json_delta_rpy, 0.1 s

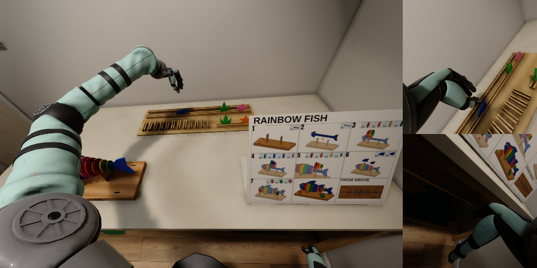R 323 -161 674, -1 0 -100, 100 0 -1, 81, tips 13 -11 103, 18 88 105, 3 89 106. L 632 455 982, 11 -14 -98, -98 -19 -9, 12, tips 13 -27 105, 18 -51 106, 3 -51 105. Base. Head 30 37. Camera 165 42 1323, 57 40 -72, 49 -87 -9

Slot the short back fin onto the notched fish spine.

{"left": {"rotation": {"roll": 0.1, "pitch": 0.1, "yaw": 0.0}}, "base": {"forward": 5.0, "left": -3.1, "turn_left": -0.8}}
